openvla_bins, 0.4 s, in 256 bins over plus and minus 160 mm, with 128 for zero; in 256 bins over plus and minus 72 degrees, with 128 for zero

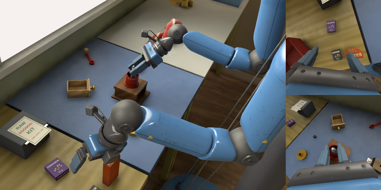R -39 -100 1154, -77 58 28, -24 -66 72, 27. L -140 184 794, -47 61 64, 76 -10 65, 94. Base. Camera 813, 11 -75 -65

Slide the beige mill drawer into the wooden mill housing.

119 105 109 129 131 126 114 128 128 128 128 128 128 255 128 128 128
